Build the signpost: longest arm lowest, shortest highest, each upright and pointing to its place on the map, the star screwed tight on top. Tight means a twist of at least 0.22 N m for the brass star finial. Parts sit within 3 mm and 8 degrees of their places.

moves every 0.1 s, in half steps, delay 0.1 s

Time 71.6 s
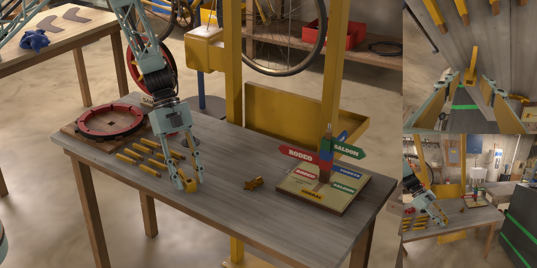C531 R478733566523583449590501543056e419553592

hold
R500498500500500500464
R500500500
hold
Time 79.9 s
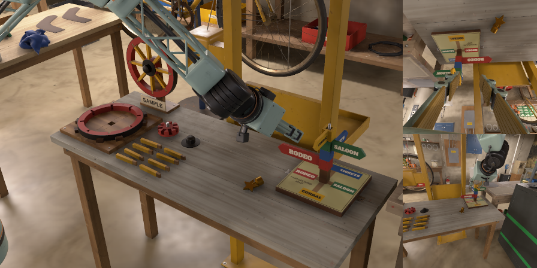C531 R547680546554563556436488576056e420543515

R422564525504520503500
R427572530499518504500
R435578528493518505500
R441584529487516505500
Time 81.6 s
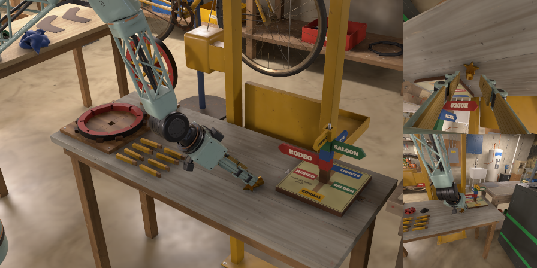C531 R523725561562573528458500591056e429553537

R528532514
R528532514
R525528509
R519520508
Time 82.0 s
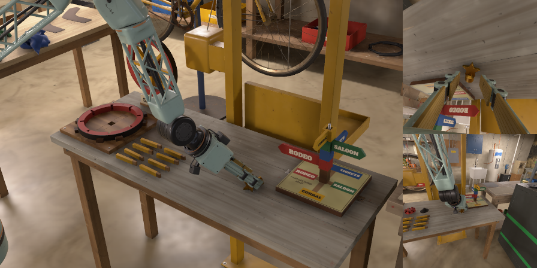C531 R529732563562573528459500591056e435560540

R507510504
R502504500
hold
R500500500500500500464
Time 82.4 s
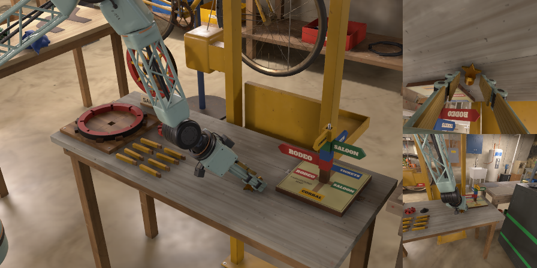C531 R530734564562573528459500591056e436562540

hold
hold
hold
hold
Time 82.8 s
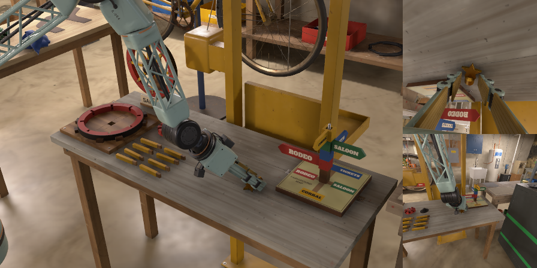C531 R530734564562573528459500591033e436562540

hold
hold
hold
R500480500498500498500
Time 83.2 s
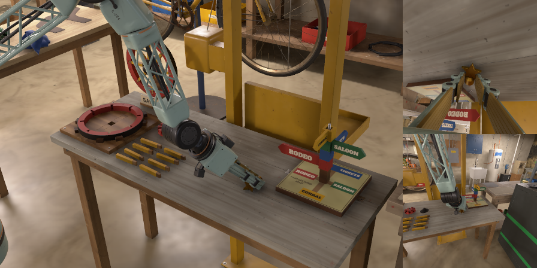C531 R530734564562573528459500591031e436562540

R502460498498496498500
R510438500501484496500
R518430502501472494500
R520436502499464494500
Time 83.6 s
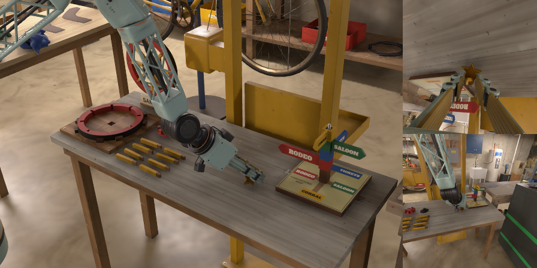C531 R532725564562572532453502588030e431555537

R518450502495460495500
R520462500493460496500
R518462500491460496500
R520462500487460495500
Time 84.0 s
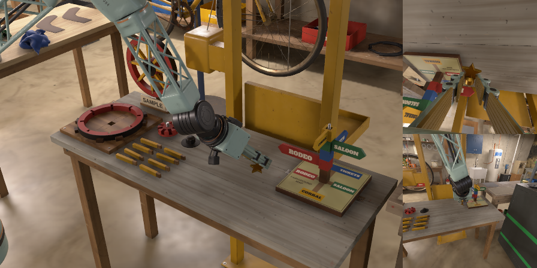C531 R536714565553572545430508571030e429552531

R520464502485462495500
R522466502480462496500
R522466500476464495500
R522468500470464496500
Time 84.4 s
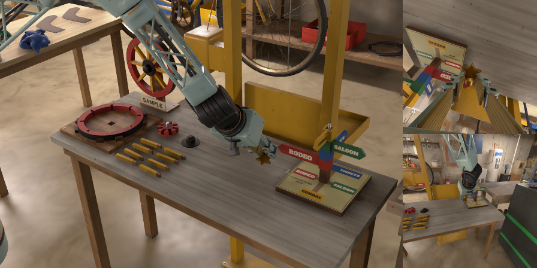C531 R541706565541577549413518546030e428552530

R524468501468466496500
R524468501464468495500
R525468499462468494500
R526466501460470494500
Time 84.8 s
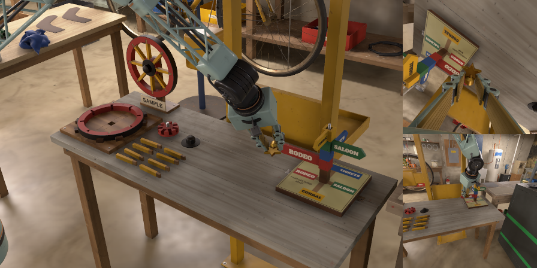C531 R546700565532586539405527517030e428551536

R529468500456472493500
R526468501455472493500
R526468501453474491500
R528468502451474490500
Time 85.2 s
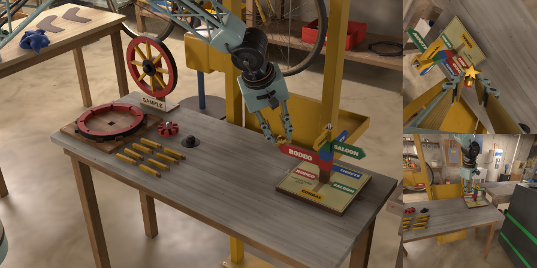C531 R551693564529594518406531486030e427550546

R530468502449476488500
R530470502449478488500
R530470502449478488500
R530470502450478486500
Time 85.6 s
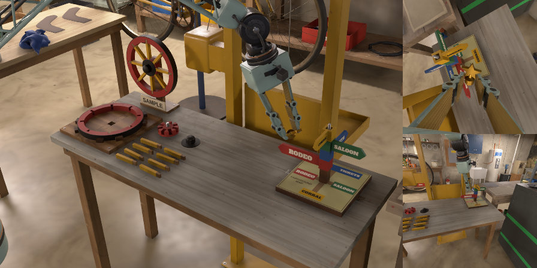C531 R557687564534594495412529462030e426550556

R532472502450478484500
R532472502450478484500
R532476504452478484500
R534478505455478483500
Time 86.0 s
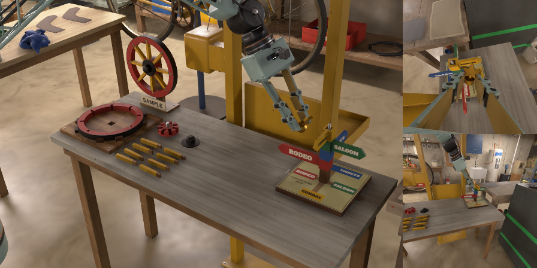C531 R564680564545584470423520439030e425551567

R536480503455476481500
R544482503457474479500
R552484504461474480500
R552498506473480484500
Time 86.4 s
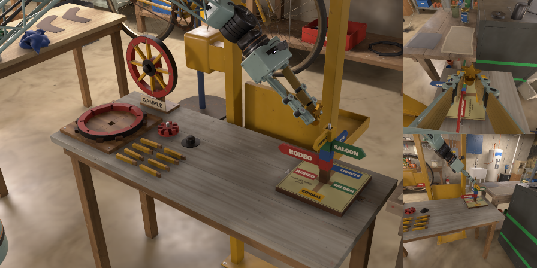C531 R573675564561565455437506423030e426555575

R544510507484490489500
R526512503491496492500
hold
hold
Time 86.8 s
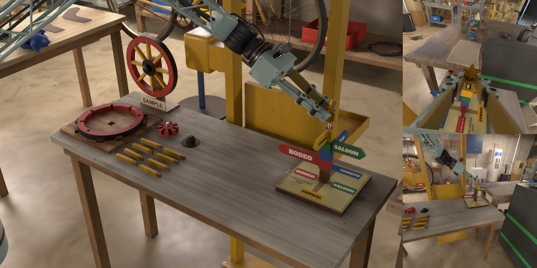C531 R582675565570554453444500417030e430562578

R496502497502498500500
R498502498
hold
hold
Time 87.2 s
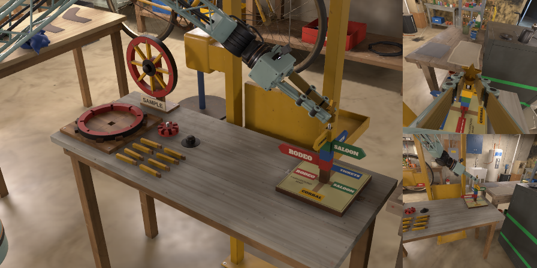C531 R582676565571553454445500416030e430561578

hold
R500502500
R498506502498500502500
R498510502
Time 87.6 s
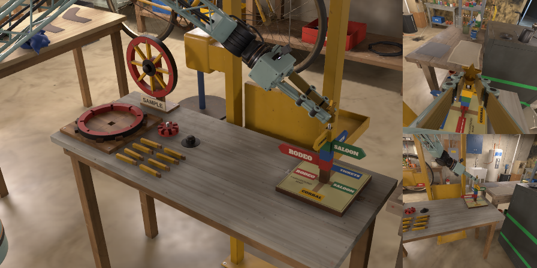C531 R582676565571553454445500416030e430561578

R500512502
R500512500
R500510500
R500510500
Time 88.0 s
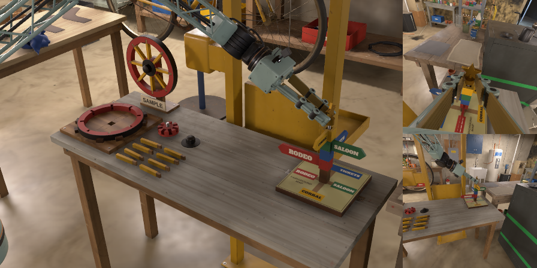C531 R582679565570553453445499416030e431563578

R500512500
R500512500
R500510500
R500510500
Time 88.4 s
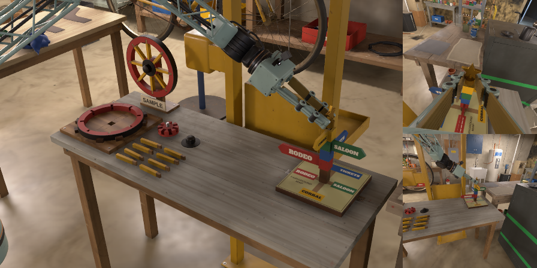C531 R582681565570553453445499416030e432564579

hold
R500500500
hold
hold
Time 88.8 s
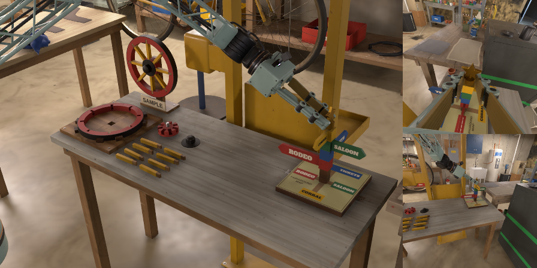C531 R582681565570554453445499417030e432565578

hold
hold
hold
R502498502500520500500
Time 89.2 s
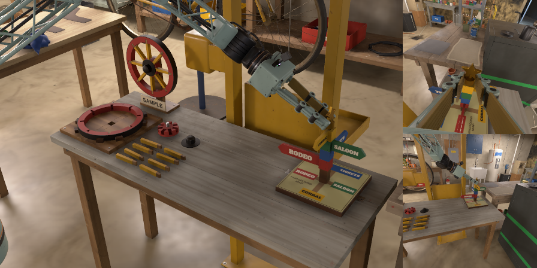C531 R582681565570553453445499416030e432565579

R505498505500538500500
R507498507499546496500
R505500503495536485537
R504500499496518487500
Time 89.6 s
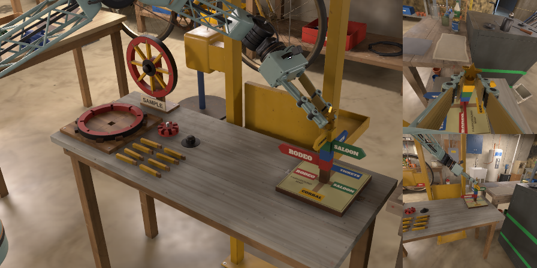C531 R583681567549555432421496439030e440585589

hold
hold
R500500502503496496500
R500500502
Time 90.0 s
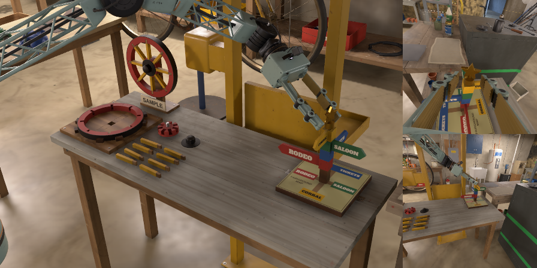C531 R583681566550553431420498441067e440586589

hold
hold
hold
hold
R498500502 B500499500
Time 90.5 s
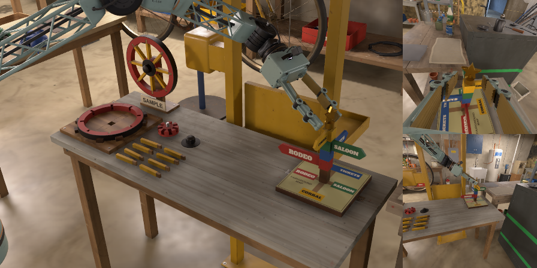C531 R583681566550553432420499440068e440585589

R495500505 B500497500
R493500507 B500495500
R490500508 B500494500
R490500510 B500493500
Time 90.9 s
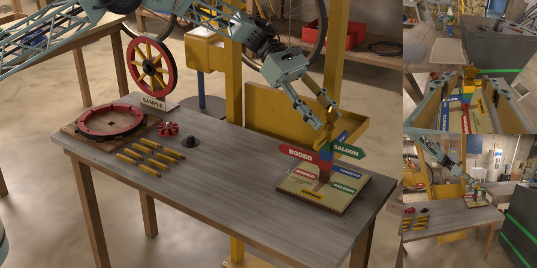C531 R583681566551553432420499440068e440584589

R487500512 B500491500
R484502511 B501490500
R482500511 B501489500
R480500516 B500488500
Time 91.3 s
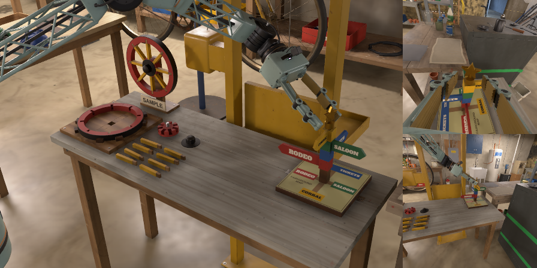C531 R583681567551553432420500440068e441582588

R478500516 B500486500
R480500518 B500485500
R478498520 B500485500
R476500520 B501485500
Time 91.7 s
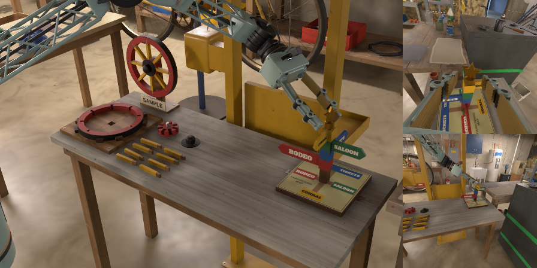C531 R583681566551553432420500440068e443579586

R475502522 B501484500
R474502519 B500483500
R472498519 B500483500
R473500521 B501483500
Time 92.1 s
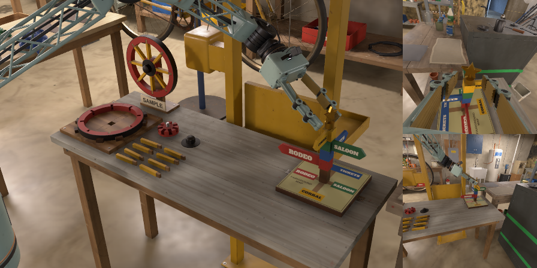C531 R583681566551553432420500440068e447575584

R473500523 B501483500
R475500522 B500483500
R474500519 B500484500
R476500520 B500484500
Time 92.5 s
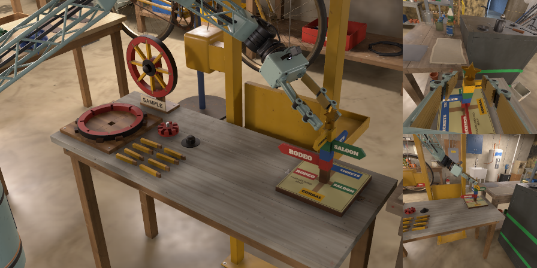C531 R583681566551553432420500440068e449572583

R476502520 B500485500
R478500518 B501486500
R480500518 B501486500
R480500516 B500487500
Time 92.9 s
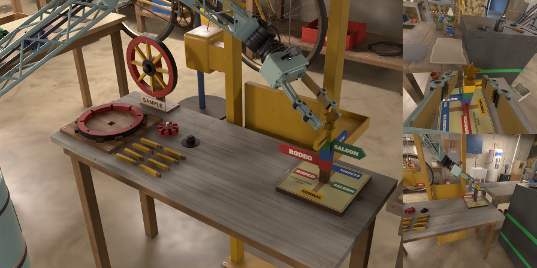C531 R583681567551553432420500440068e452570582

R481500513 B500488500
R483500513 B500490500
R485498511 B500491500
R488500510 B501492500
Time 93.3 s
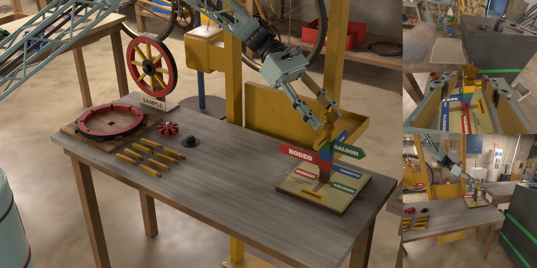C531 R582681566551553432420500440068e453568581

R490502508 B501493500
R493502507 B500495500
R495498503 B500497500
R497500504 B500498500
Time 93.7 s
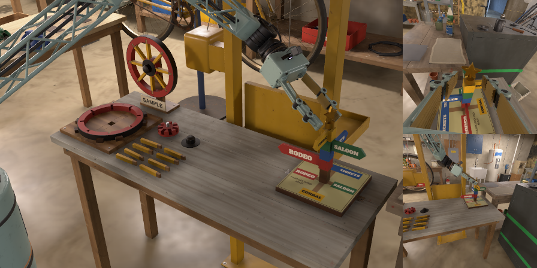C531 R583681567550553432420499440068e454568580

hold
hold
hold
hold
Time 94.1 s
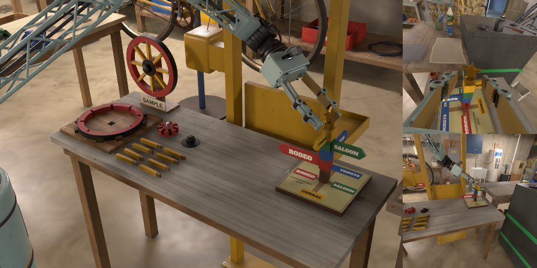C531 R583681567550553432420499440068e455568580

hold
R501490496514484513500
R500482492526470524500
R497472485533464529500
R501486494533464531500
